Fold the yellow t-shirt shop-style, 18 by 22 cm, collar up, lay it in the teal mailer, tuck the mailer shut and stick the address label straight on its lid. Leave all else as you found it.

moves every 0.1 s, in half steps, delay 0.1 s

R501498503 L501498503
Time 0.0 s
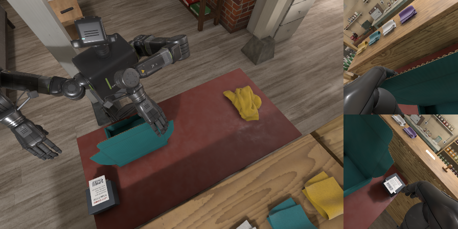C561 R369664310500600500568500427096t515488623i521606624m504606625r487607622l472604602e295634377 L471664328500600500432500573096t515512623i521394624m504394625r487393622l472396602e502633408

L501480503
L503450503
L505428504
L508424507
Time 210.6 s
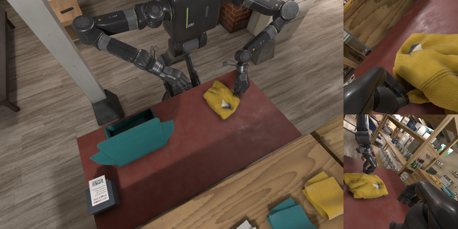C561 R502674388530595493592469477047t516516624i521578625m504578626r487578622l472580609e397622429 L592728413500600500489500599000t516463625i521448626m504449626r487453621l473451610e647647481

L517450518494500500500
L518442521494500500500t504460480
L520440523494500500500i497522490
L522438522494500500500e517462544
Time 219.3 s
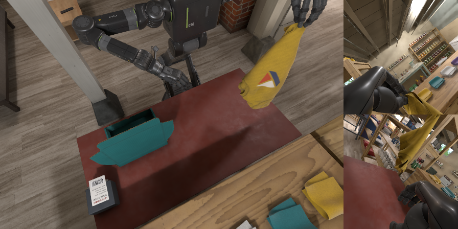C561 R502674388530595493592469477047t516516624i521578625m504578626r487578622l472580609e397622429 L599590379507577436492564576000t516462625i522447626m502450626r487453621l473451610e643592486

hold
hold
hold
hold
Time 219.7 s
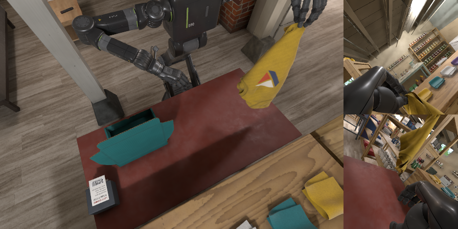C561 R502674388530595493592469477047t516516624i521578625m504578626r487578622l472580609e397622429 L599590379507577436492564576000t516462625i522447626m502450626r487453621l473451610e643592486

hold
hold
hold
hold
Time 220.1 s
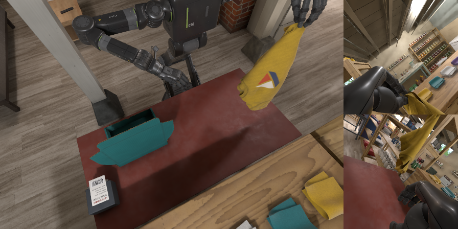C561 R502674388530595493592469477047t516516624i521578625m504578626r487578622l472580609e397622429 L599590379507577436492564576000t516462625i522447626m502450626r487453621l473451610e643592486

hold
hold
hold
hold
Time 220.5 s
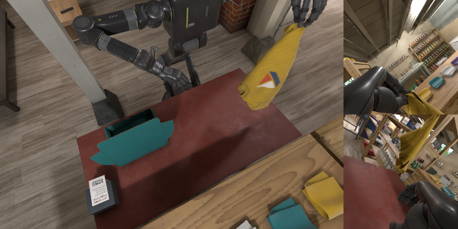C561 R502674388530595493592469477047t516516624i521578625m504578626r487578622l472580609e397622429 L599590379507577436492564576000t516462625i522447626m502450626r487453621l473451610e643592486

hold
hold
hold
hold
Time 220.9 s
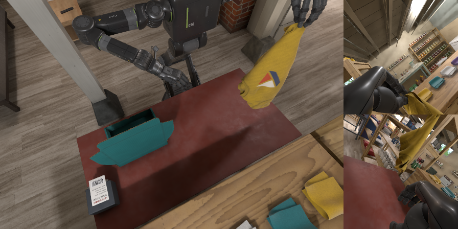C561 R502674388530595493592469477047t516516624i521578625m504578626r487578622l472580609e397622429 L599590379507577436492564576000t516462625i522447626m502450626r487453621l473451610e643592486

hold
hold
hold
hold
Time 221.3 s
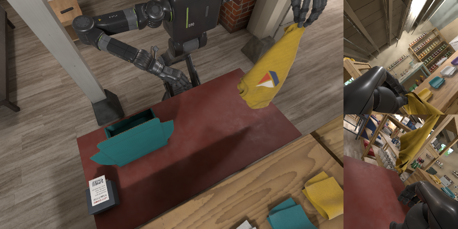C561 R502674388530595493592469477047t516516624i521578625m504578626r487578622l472580609e397622429 L599590379507577436492564576000t516462625i522447626m502450626r487453621l473451610e643592486

hold
hold
hold
hold
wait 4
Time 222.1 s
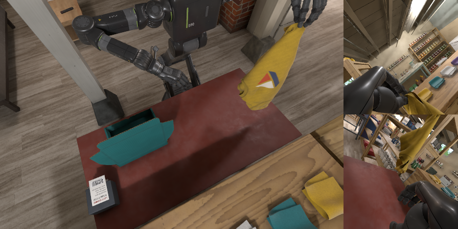C561 R502674388530595493592469477047t516516624i521578625m504578626r487578622l472580609e397622429 L599590379507577436492564576000t516462625i522447626m502450626r487453621l473451610e643592486

hold
hold
hold
hold
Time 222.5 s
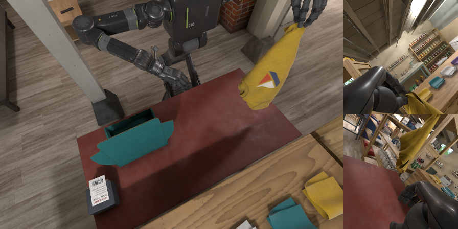C561 R502674388530595493592469477047t516516624i521578625m504578626r487578622l472580609e397622429 L599590379507577436492564576000t516462625i522447626m502450626r487453621l473451610e643592486

hold
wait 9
R507490498501504492500
R513484498499508483500
R516478495499512479500
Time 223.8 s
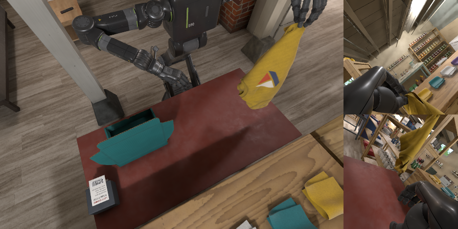C561 R503673387533594492591466476047t516516624i521578625m504578626r487578622l472580609e397622430 L599590379507577436492564576000t516462625i522447626m502450626r487453621l473451610e643592486

R518476495499512477500
R519474494500512475500
R521474494500512473500
R523472495501514471500
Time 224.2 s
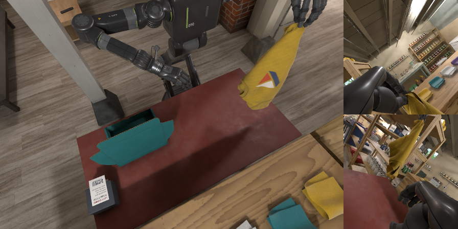C561 R507669386547588489582452469047t516516624i521578625m504578626r487578622l472580609e397621431 L599590379507577436492564576000t516462625i522447626m502450626r487453621l473451610e643592486

R523472495499514470500
R523472493499514470500
R523472493499514470500e498534499
R523472493501514471500e501536498 Le499504497
